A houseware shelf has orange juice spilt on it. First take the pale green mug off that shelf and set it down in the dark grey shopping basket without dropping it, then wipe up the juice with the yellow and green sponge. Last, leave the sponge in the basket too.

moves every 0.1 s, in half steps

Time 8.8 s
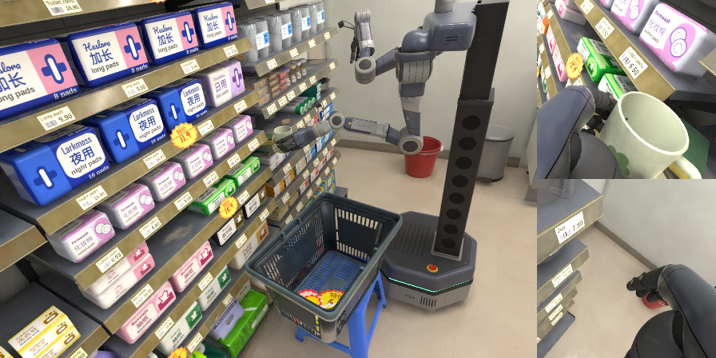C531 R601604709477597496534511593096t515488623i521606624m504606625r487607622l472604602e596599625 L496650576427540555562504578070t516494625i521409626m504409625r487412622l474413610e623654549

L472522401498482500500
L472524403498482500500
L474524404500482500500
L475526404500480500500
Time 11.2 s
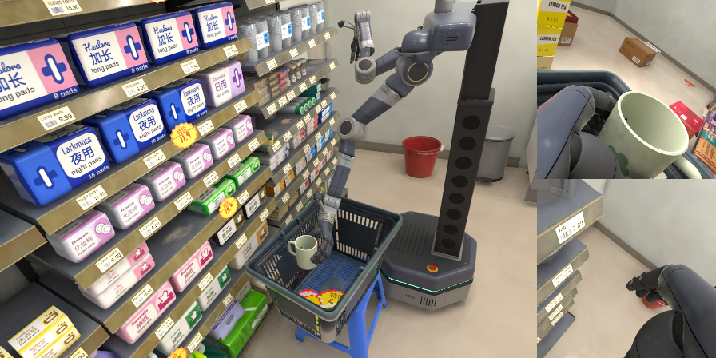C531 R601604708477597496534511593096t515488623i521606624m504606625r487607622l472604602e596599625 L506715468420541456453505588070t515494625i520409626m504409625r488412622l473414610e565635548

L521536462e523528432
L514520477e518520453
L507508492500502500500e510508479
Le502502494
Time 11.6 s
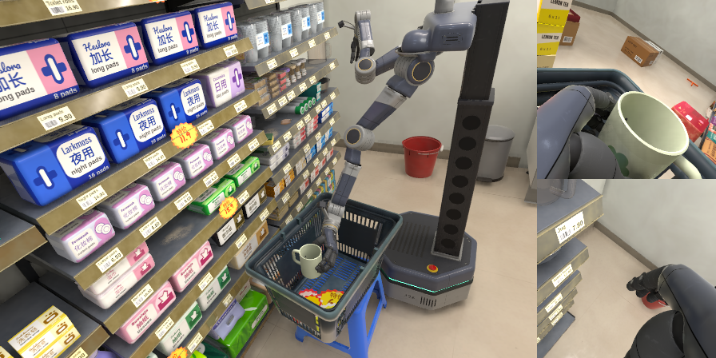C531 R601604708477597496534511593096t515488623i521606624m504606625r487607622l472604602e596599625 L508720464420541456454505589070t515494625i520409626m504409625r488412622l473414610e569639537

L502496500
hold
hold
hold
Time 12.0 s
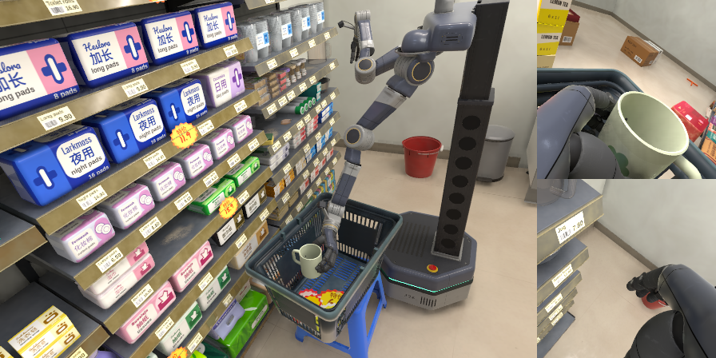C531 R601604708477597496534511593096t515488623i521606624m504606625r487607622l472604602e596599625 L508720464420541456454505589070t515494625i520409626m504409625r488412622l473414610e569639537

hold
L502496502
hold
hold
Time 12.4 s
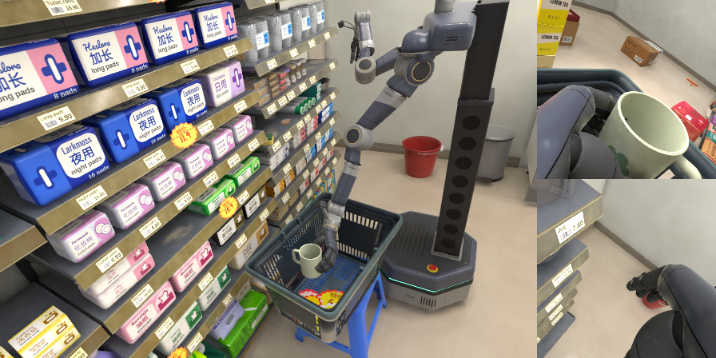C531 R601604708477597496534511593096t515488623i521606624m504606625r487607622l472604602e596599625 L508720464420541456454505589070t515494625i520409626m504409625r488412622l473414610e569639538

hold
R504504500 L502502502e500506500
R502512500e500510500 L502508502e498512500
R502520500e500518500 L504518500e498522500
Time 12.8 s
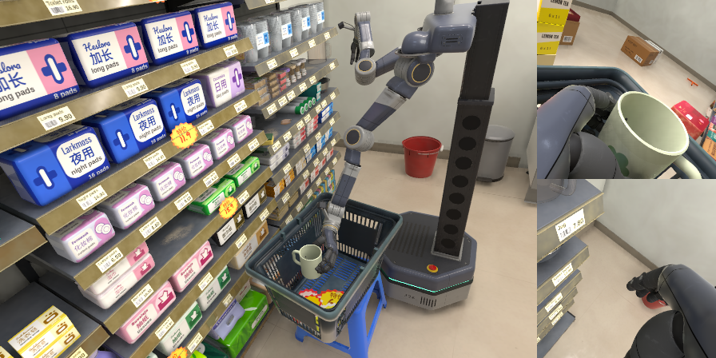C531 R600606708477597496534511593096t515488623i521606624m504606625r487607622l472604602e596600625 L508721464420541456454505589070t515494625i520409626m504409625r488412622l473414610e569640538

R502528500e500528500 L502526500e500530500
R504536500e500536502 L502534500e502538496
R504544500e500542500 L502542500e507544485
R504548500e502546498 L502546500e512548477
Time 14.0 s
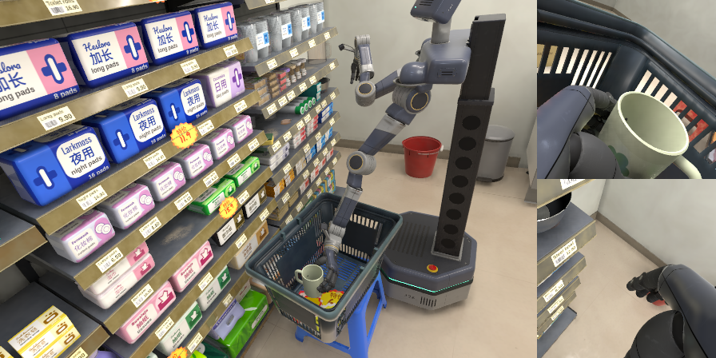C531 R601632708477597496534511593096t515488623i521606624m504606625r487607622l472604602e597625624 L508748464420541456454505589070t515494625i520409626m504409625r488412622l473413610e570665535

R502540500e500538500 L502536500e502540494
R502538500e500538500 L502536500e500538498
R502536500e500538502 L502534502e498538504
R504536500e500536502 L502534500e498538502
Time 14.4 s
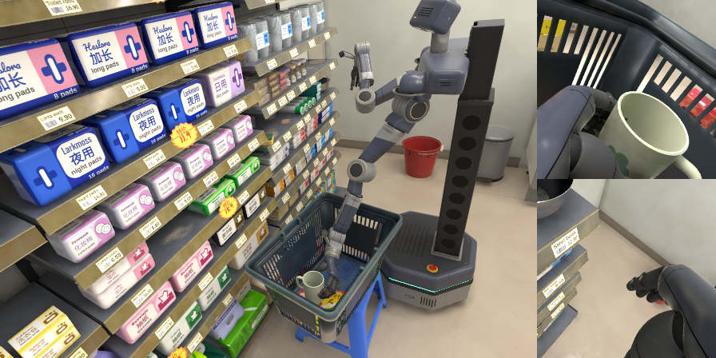C531 R600641708477597496534511593096t515488623i521606624m504606625r487607622l472604602e597634624 L509756464420541456454505589070t515494625i520409626m504409625r488412622l473413610e571674534

R504536502e500536502 L500534500e498538502
R502538500e500540502 L502536500e500540498
R502538500e500540500 L502536502e500540500
R504540500e500538500 L502536500e500540498
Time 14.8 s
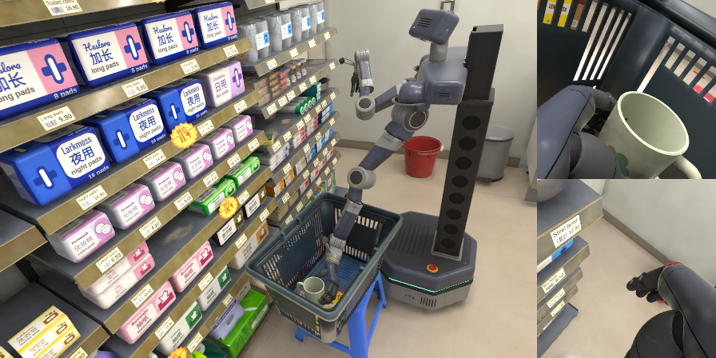C531 R601650708477597496534511593096t515488623i521606624m504606625r487607622l472604602e597643624 L509765464420541456454505589070t515494625i520409626m504409625r488412622l473413610e570683534

R504536500e500536502 L502534500e498538504
R502536500e500538502 L502534500e498538502
R502538502e500538502 L502534500e498538500
R502540500e500538500 L502536500e502540496
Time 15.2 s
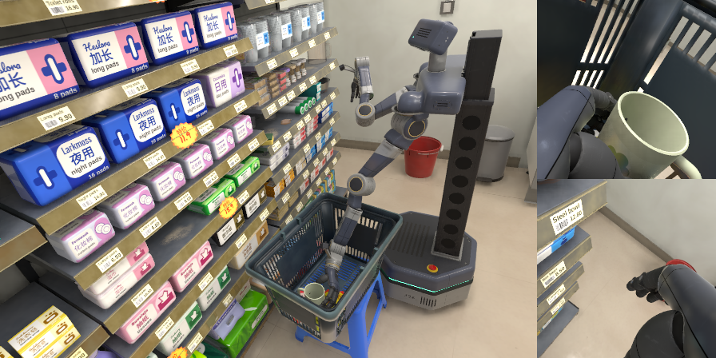C531 R601658708477597496534511593096t515488623i521606624m504606625r487607622l472604602e597651624 L509773464420541456454505589070t515494625i520409626m504409625r488412622l473412610e570691535

R502536500e500536502 L502534500e500538502
R504536500e500538502 L502534500e500538500
R504536500e500538502 L500534500e500538498
R502538500e500538500 L502534500e498538500
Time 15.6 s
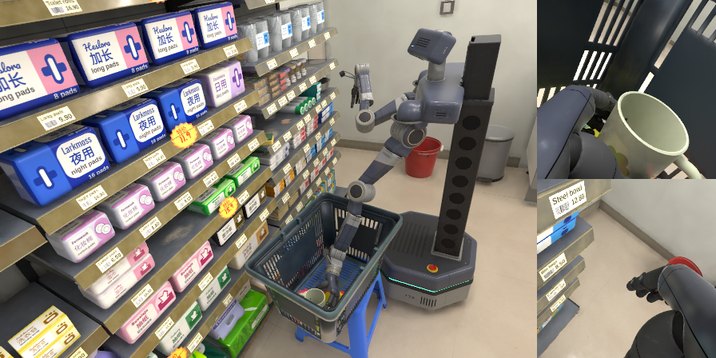C531 R601666708477597496534511593096t515488623i521606624m504606625r487607622l472604602e597659624 L509782464420541456454505589070t515494625i520409626m504409625r488412622l473412610e570699534

R502534500e498534502 L502530500e493534509
R502526500e498528504 L500524500e488530523
R502516502e498520504 L502516502e488522521
R502508500 Le495510508
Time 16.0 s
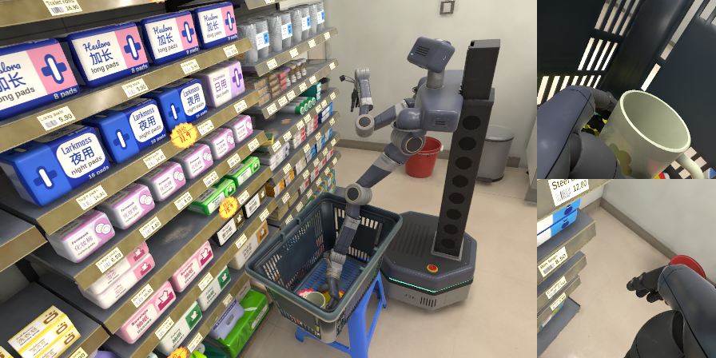C531 R601671709477597496534511593096t515488623i521606624m504606625r487607622l472604602e596666625 L508786464420540456454505588070t518494625i521408626m505409625r488413622l473412610e568706538

Lt496469496i499518500m500510499
L502506500
hold
hold
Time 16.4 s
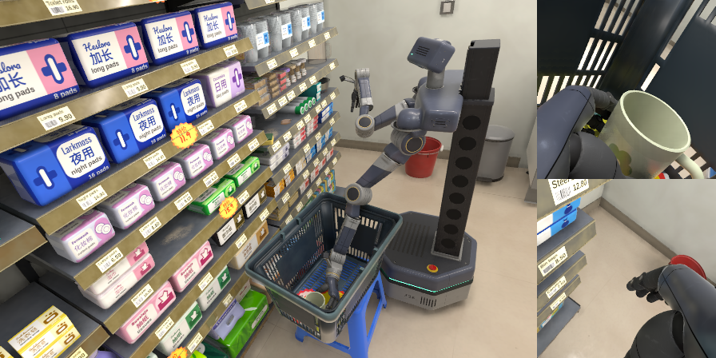C531 R601672708477597496534511593096t515488623i521606624m504606625r487607622l472604602e596666625 L508786464420541456454505588070t518494625i521409626m505409625r488413622l473412610e568705538

R502500500
L500498500500500500500
hold
Lt495469496i500518500
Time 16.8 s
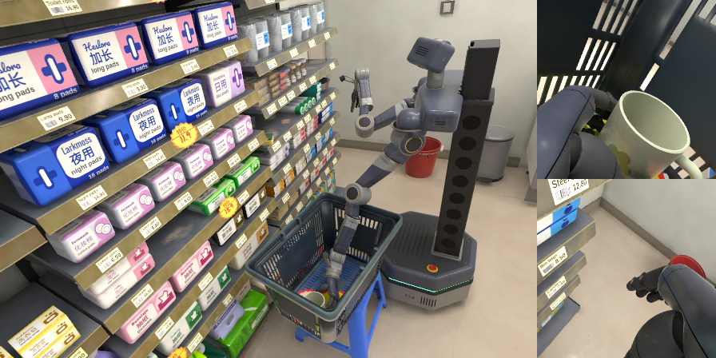C531 R601672708477597496534511593096t515488623i521606624m504606625r487607622l472604602e596666625 L508785464420541456454505588070t517494625i521409626m504409625r488413622l473412610e568705539

hold
L502498500
hold
hold
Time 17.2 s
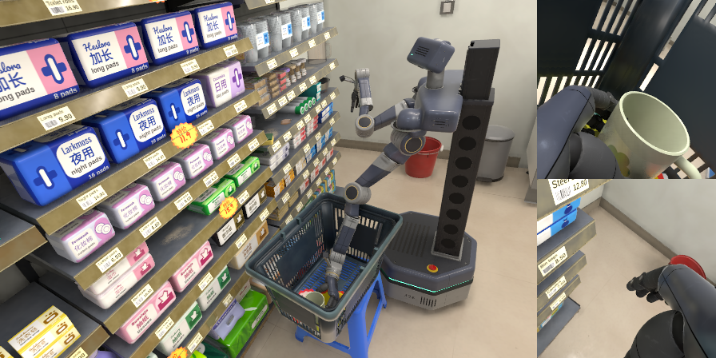C531 R601672708477597496534511593096t515488623i521606624m504606625r487607622l472604602e596666625 L508785464420541456454505589070t515495625i521409626m504409625r488412622l473412610e567705540

L502500500
hold
L502498500
hold
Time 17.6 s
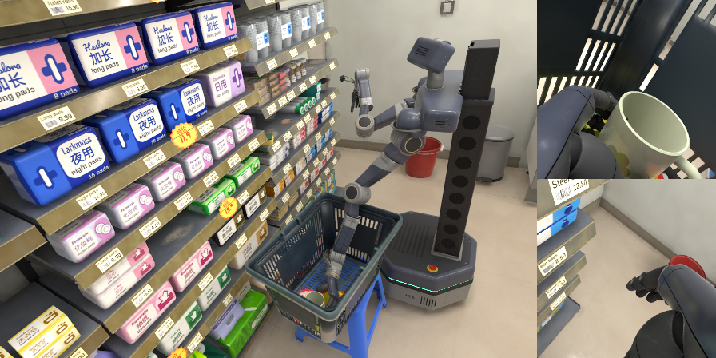C531 R601672708477597496534511593096t515488623i521606624m504606625r487607622l472604602e596666625 L508785464420541456454505589070t515495625i521409626m504409625r488412622l473412610e567705540

hold
Lt499469496
Lt499481499i500511501m500506500r500503500l500499500
Lt500497500i500502500m500501500r500501500
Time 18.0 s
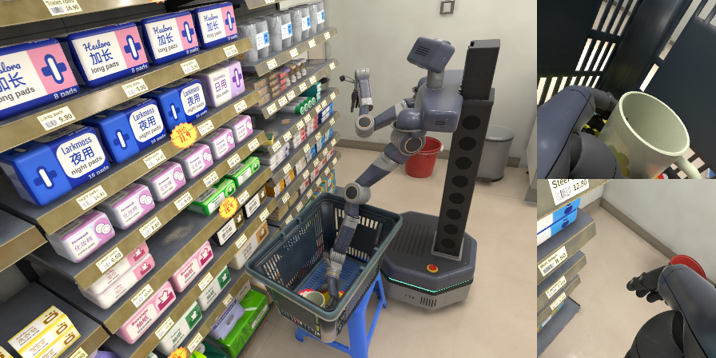C531 R601672708477597496534511593096t515488623i521606624m504606625r487607622l472604602e596666625 L508785464420541456454505588071t515495625i521409626m504409625r488412622l473412609e567705540

Lt500501500i500499500m500499500r500499500
Lt499502500i500497500m500497500r500497500l500498499
Lt499503500i500496500m500496500r500496500l500497499
Lt499507500i500494500m500494500r500491500l500492497
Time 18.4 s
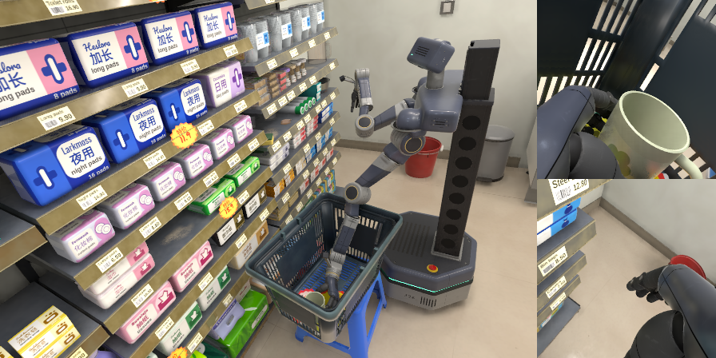C531 R601672708477597496534511593096t515488623i521606624m504606625r487607622l472604602e596666625 L508785464420541456454505589079t515499625i521404626m504405625r488409622l473409608e567705540

Lt500514499i500492500m500488500r500484500l500488495
Li500493499
Li500494499l499493496
Ll499496498
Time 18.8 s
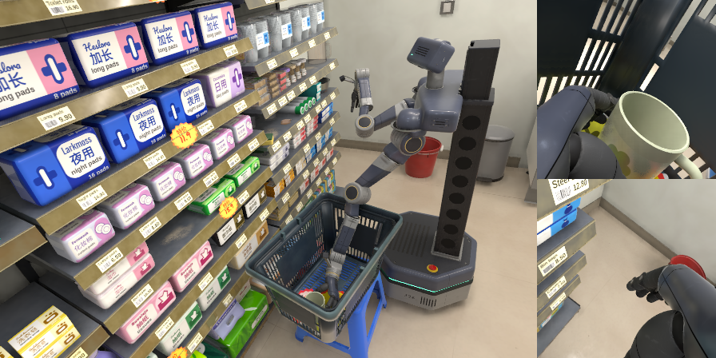C531 R601672708477597496534511593096t515488623i521606624m504606625r487607622l472604602e596666625 L508785464420541456454505588096t515511623i522395624m504394626r488394622l473399604e567705540

Lt500501500r500499500
Lt500501500
hold
hold
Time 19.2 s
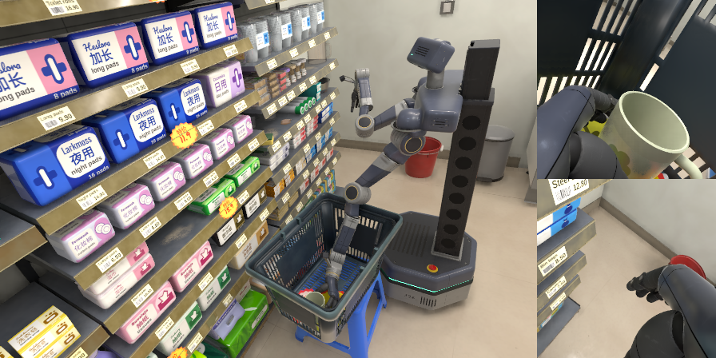C531 R601672708477597496534511593096t515488623i521606624m504606625r487607622l472604602e596666625 L508785464420541456454505588096t515512623i521396625m504394625r488393622l472396603e567705540

hold
hold
R502498500 L500496500
R502488500e500488500 L500486500e500488500
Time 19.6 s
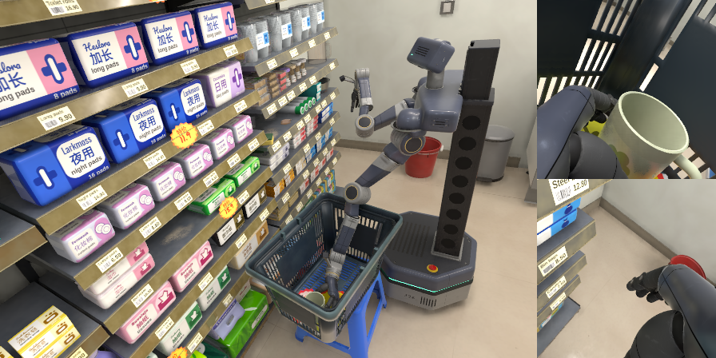C531 R601671708478597496534511593096t515488623i521606624m504606625r487607622l472604602e596666625 L508785464420541456454505589096t515512623i521396625m504394625r488393622l472396603e567705540

R502474500e500474500 L502472500e500474498
R502460500e500462502 L502458500e500462502
R502452500e500454504 L502448500e495454514
R504452500e498454504 L502448502e495454514
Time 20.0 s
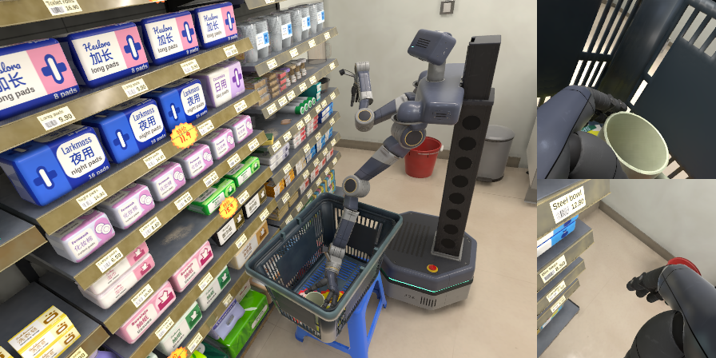C531 R601662708478597496534511593096t515488623i521606624m504606625r487607622l472604602e596658625 L508775464420541456454505589096t515512623i521396625m504394625r488393622l472396602e566697541

R502456500e500458502 L502454502e498458506
R502458500e500460502 L502458500e500460500
R502460500e500462502 L500460500e500462496
R504464502e500462500 L500460500e502462496
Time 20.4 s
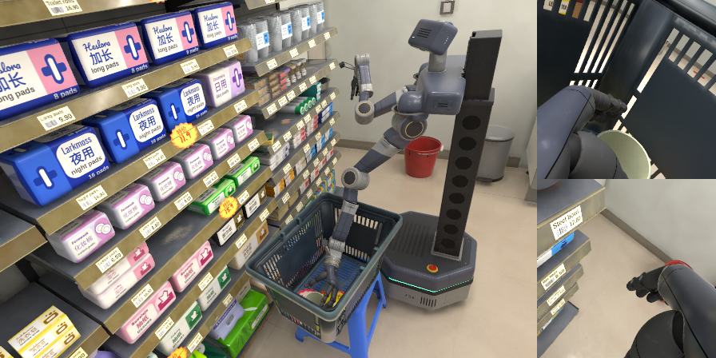C531 R601653708478597496534511593096t515488623i521606624m504606625r487607622l472604602e596649625 L508766464420541456454505588096t515512623i521396625m504394625r488393622l472396602e566688542

R502462502e500460500 L502458500e500460500
R502462500e500462500 L502460500e500462498
R502462500e500464500 L502460500e502462496
R502468500e502466498 L502466500e505464486
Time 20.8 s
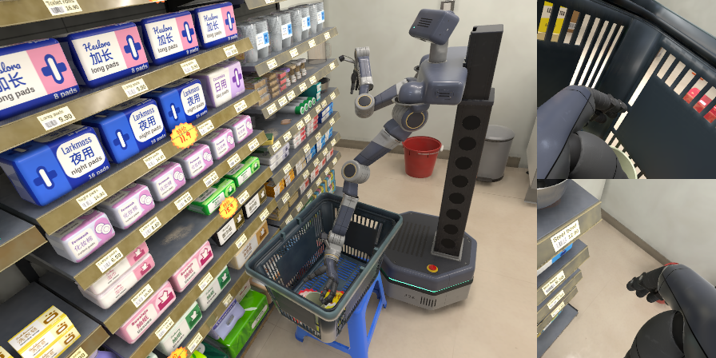C531 R600644708477597497534511593096t515488623i521606624m504606625r487607622l472604602e596640625 L508758464420541456454505589096t515512623i521396625m504394625r488393622l472396602e566679542

R504478500e502476498 L502476500e508474479
hold
hold
hold
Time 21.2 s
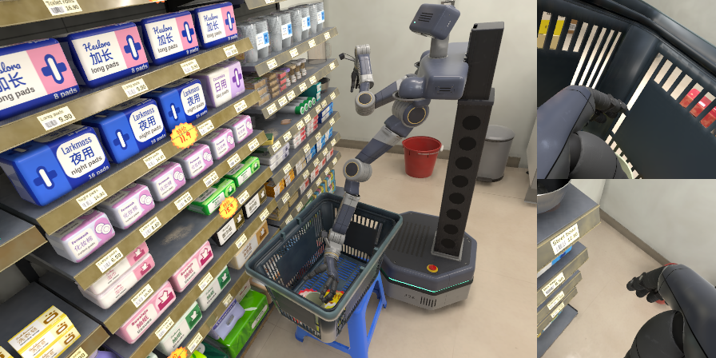C531 R601643708477597496534511593096t515488623i521606624m504606625r487607622l472604602e596637625 L508756464420541456454505588096t515512623i521396625m504394625r488393622l472396602e567676539

hold
hold
L494482496507500492500
L487466489513502483500
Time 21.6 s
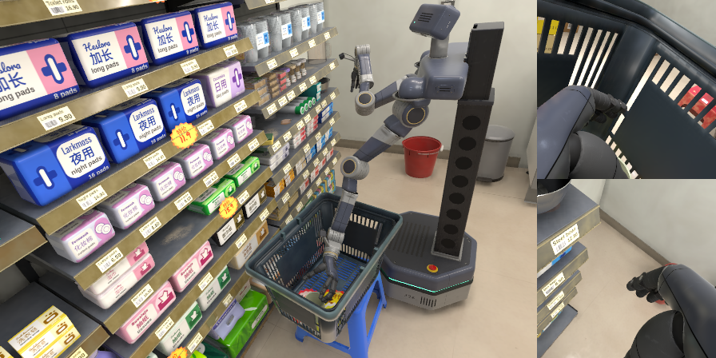C531 R601643708477597497534511593096t515488623i521606624m504606625r487607622l472604602e596637625 L507754463422545458454504589096t515512623i521396625m504394625r488393622l472396602e565674542

L481442486514504475500
R502500500 L479424484512506469500
L475406486508512469500
L475396486504518470500
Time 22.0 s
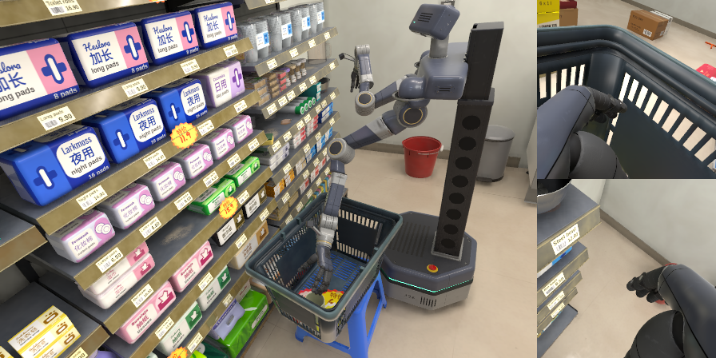C531 R601643708477597497534511593096t515488623i521606624m504606625r487607622l472604602e596637625 L502737460431565468462506592096t515512623i521396625m504394625r488393622l472396602e554659553

L477390490498522472500
L477390492494522473500
L476390496490524477500
L474392500487526481500
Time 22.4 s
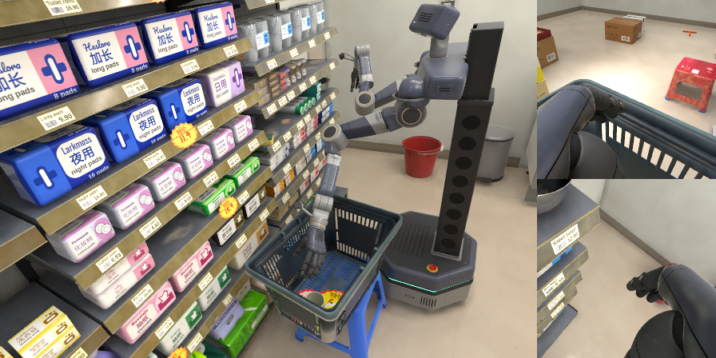C531 R601643708477597497534511593096t515488623i521606624m504606625r487607622l472604602e596637625 L496714459440576476482516597096t515512623i521396625m504394625r488393622l472396602e549646560

L473396506483526483500e521516538
L473402512479528486500e533540535
L475410518477528490500e538550525
L474414522476528494500
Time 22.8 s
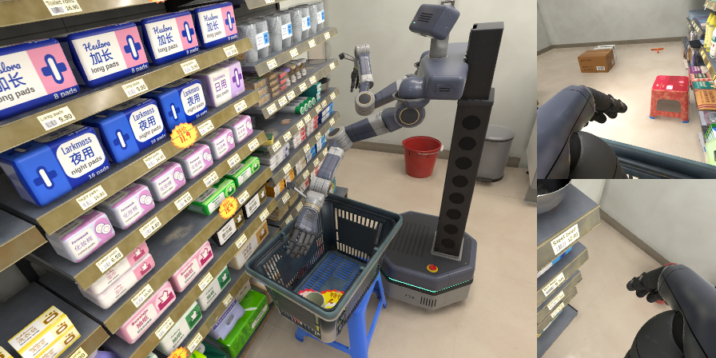C531 R601643708478597496534511593096t515488623i521606624m504606625r487607622l472604602e596637625 L490693462443579476505532595096t515512623i521396625m504394625r488393622l472396602e555653568

L474422524476528498500
L476428528474526500500
L478434530474526500500
L480438530474526502500
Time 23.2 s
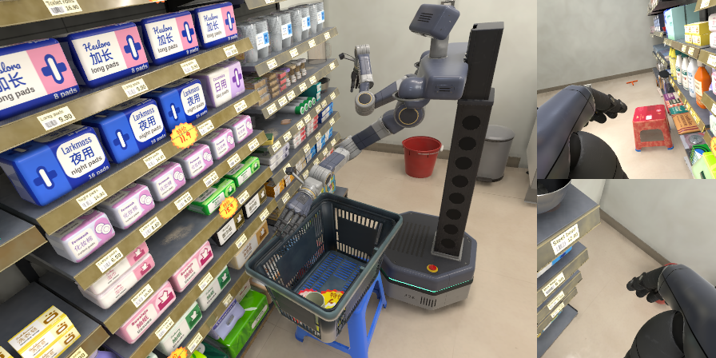C531 R601643708477597496534511593096t515488623i521606624m504606625r487607622l472604602e596637625 L484678468440575473524549584096t515512623i521396625m504394625r488393622l472396602e564665568

L483442533474526502500
L489446537472526502500
L493452540472526502500
L497456544474526502500
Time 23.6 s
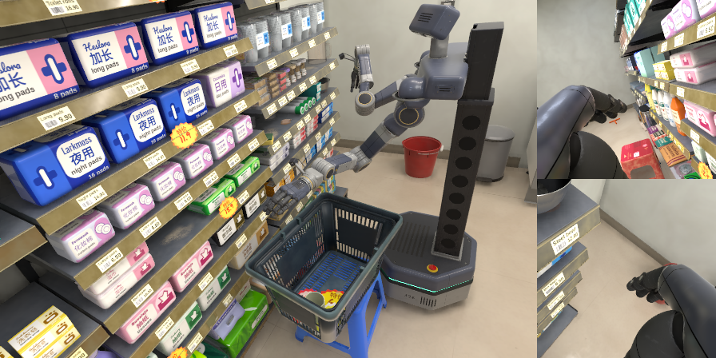C531 R601643708477597496534511593096t515488623i521606624m504606625r487607622l472604602e596637625 L481666477434569470539565565096t515512623i521396625m504394625r488393622l472396602e573676562

L502460546474526502500
L506462547472524502500
L510466551472524502500
L514470555472524502500
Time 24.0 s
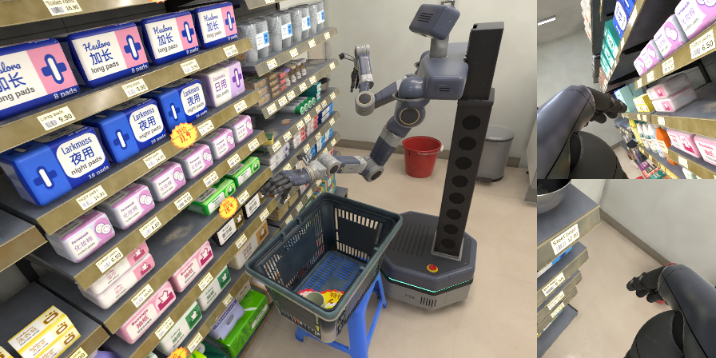C531 R601643708477597496534511593096t515488623i521606624m504606625r487607622l472604602e596637625 L482659488428562469549577541096t515512623i521396625m504394625r488393622l472396602e584685555

L518474558472524502500
L521476560472524502500
L525480560470524500500
L527484564470524500500
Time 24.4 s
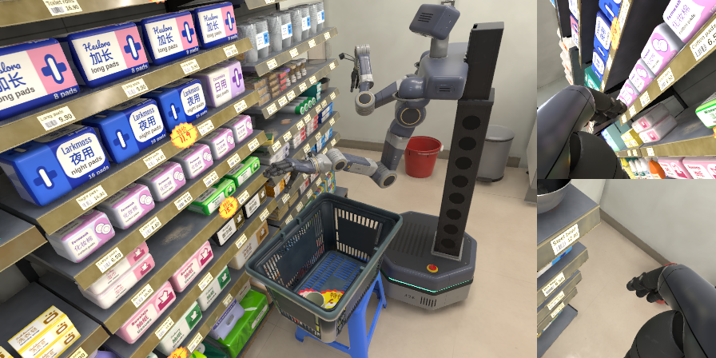C531 R601643708477597496534511593096t515488623i521606624m504606625r487607622l472604602e596637625 L486654501423555469554583513096t515512623i521396625m504394625r488393622l472396602e596690548

L529488566472522500500
L529488566472522500500
L527490568470524500500
L525492568470524500500
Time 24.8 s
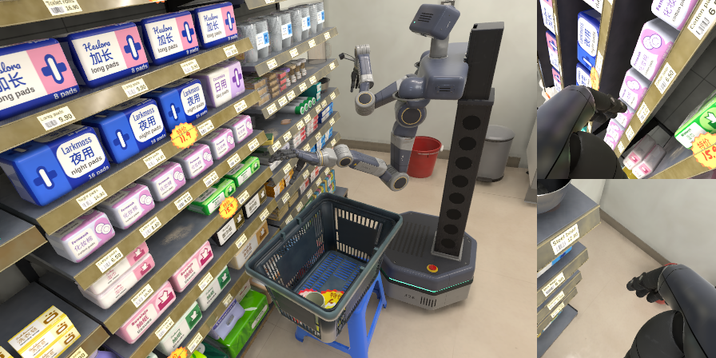C531 R601643708477597496534511593096t515488623i521606624m504606625r487607622l472604602e596637625 L491651517418549471555582485096t515512623i521396625m504394625r488393622l472396602e607693543

L523494570472524498500
L519494570472524496500
L517494570472524496500
L516496572472524496500
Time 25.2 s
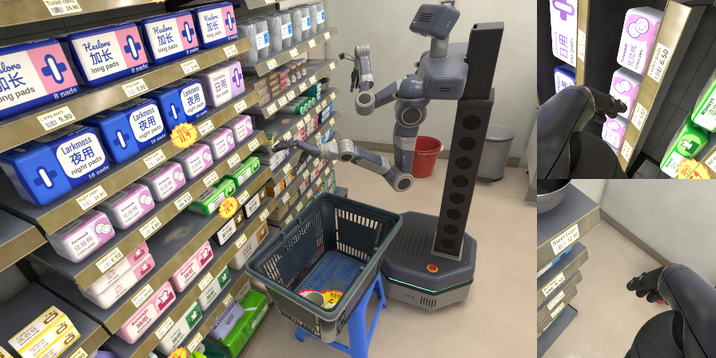C531 R601643708477597496534511593096t515488623i521606624m504606625r487607622l472604602e596637625 L495650533415546476552574458096t515512623i521396625m504394625r488393622l472396602e611693542

L516496574472524496500
L514496571472524496500
L510498571472524496500
L510500573472524496500
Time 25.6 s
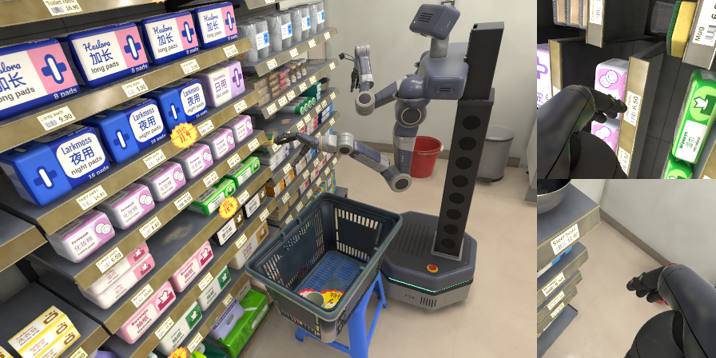C531 R601643708477597496534511593096t515488623i521606624m504606625r487607622l472604602e596637625 L497650549412544482544560434096t515512623i521396625m504394625r488393622l472396602e610693542

L508500575472524496500
L508500573472524494500
L506500571472522494500
L505500567474522494500
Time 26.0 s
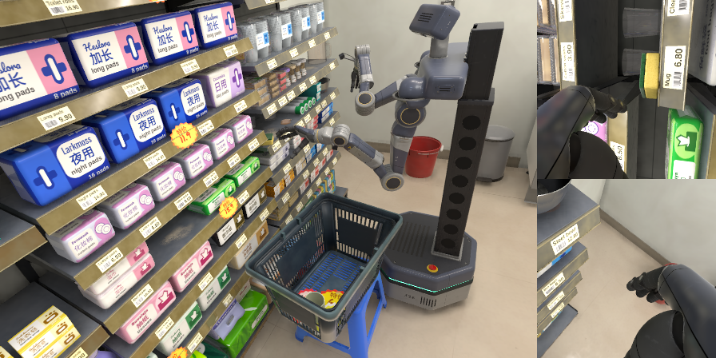C531 R601643708477597496534511593096t515488623i521606624m504606625r487607622l472604602e596637625 L498651566412545487534542416096t515512623i521396625m504394625r488393622l472396602e603692544

L504502554480518494500
L503502540486512497500
L502500520492506497500
hold
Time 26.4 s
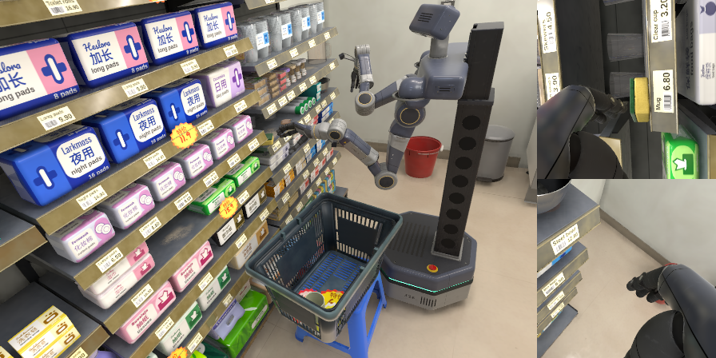C531 R601643708477597496534511593096t515488623i521606624m504606625r487607622l472604602e596637625 L498651573412547490528533410096t515512623i521396625m504394625r488393622l472396602e598691546

hold
hold
L502498500
L503498510498504500500
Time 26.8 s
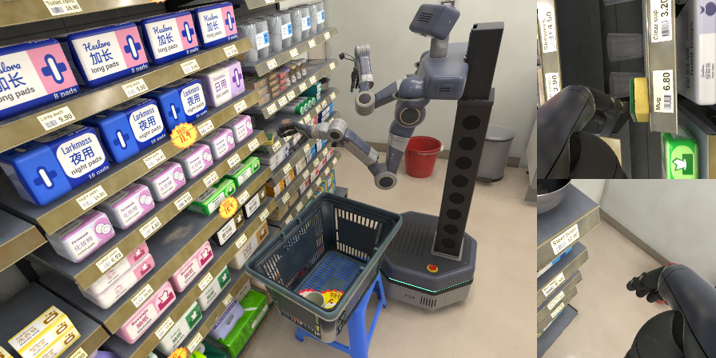C531 R601643708477597496534511593096t515488623i521606624m504606625r487607622l472604602e596637625 L498651573412547490528533410096t515512623i521396625m504394625r488393622l472396602e598691546

L502500530490510499500
L500502550482514497500
L499500564478518496500
L500500570476522494500e457480531
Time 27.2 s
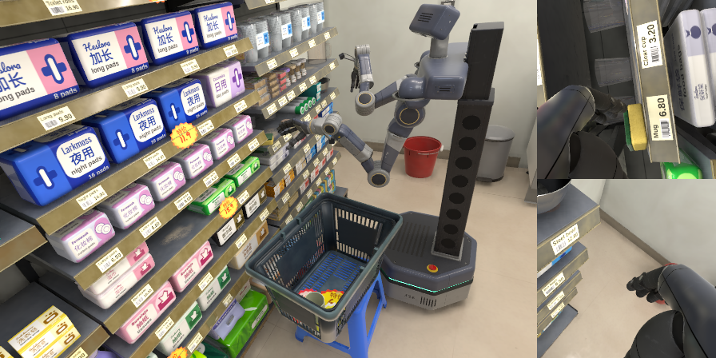C531 R601643708477597496534511593096t515488623i521606624m504606625r487607622l472604602e596637625 L497652585413548494517519403096t515512623i521396625m504394625r488393622l472396602e592689548

L500500570476522494500
L499500560478518496500t500498501i500501500r500504500l500502501
L497500542484514497500t500491502i499504501m500502500
L486500523490510497500t500496501i500502500m500505500r500504500l500502501
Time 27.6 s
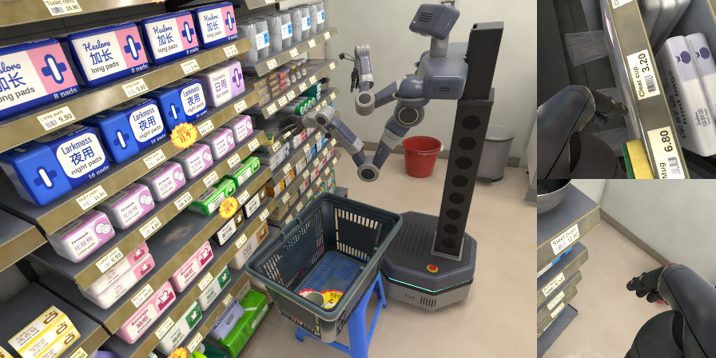C531 R601643708477597496534511593096t515488623i521606624m504606625r487607622l472604602e596637625 L496652597414551498505504400093t515507624i521402627m504395625r488397622l472398604e584684554

L473500508r500502500
L464500499t500499500i500495499m500499500r500502500l500502501
L462500499t500492501i500497499m500499500
L462500499t500499500i500496499m500503500r500502500l500499500
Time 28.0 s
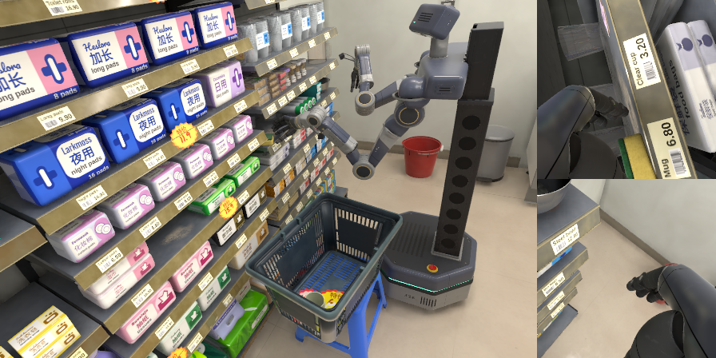C531 R601643708477597496534511593096t515488623i521606624m504606625r487607622l472604602e596637625 L487653597414551498504503400088t515502625i521402627m504397625r488399622l472400604e579681555

L462500499t500497501m500502500l500501501
L462500499t500492501i500501500m500503500r500502500
L464500499t500501500i500501500m500502500
L464500499t500503499i500502499m500503500l500501501
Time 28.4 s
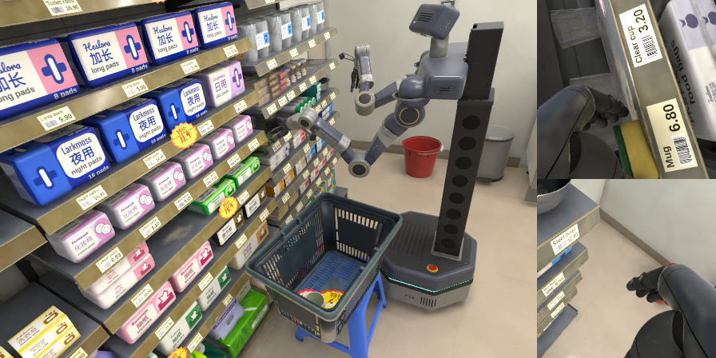C531 R601643708477597496534511593096t515488623i521606624m504606625r487607622l472604602e596637625 L479653597414551498504504400084t515500626i521402626m504401625r488401622l472401605e574678556

L466502499t500501500i500499500m500501500r500504500l500503501
L476500500t500491501i500502501m500502500
Lt500499500i500501500m500501500r500504500l500502501
Lt500495500i500504500m500502500
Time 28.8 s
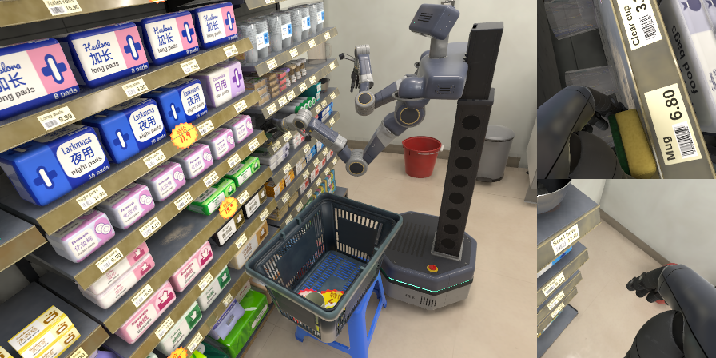C531 R601643708477597496534511593096t515488623i521606624m504606625r487607622l472604602e596637625 L474654597414551498504504400080t515498626i521404627m504402625r488405622l472406608e571676556

Lt500505499i500497499m500503500r500503500l500504501
L502498500t500495499i500505499m500511500r500510500l500511502
Lt500494499i500508499m500512500r500512500l500511501
Lt500492499i500509499m500512500r500512500l500513500
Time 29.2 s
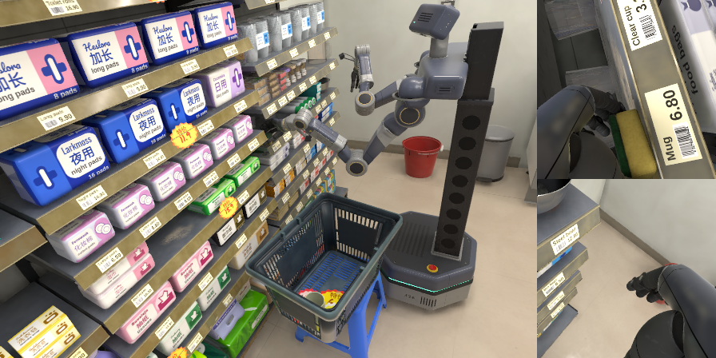C531 R601643708477597496534511593096t515488623i521606624m504606625r487607622l472604602e596637625 L474654597414551498504504400066t515493625i521411626m504414625r488416622l472418609e571676556

Lt500491500i500510500m500512500r500512500l500511500
Lt500490500i500512500m500512500r500512500l500506500
Lt500489500i500512500m500513500r500505500l500504500
Lt500502500i500511500m500506500r500504500
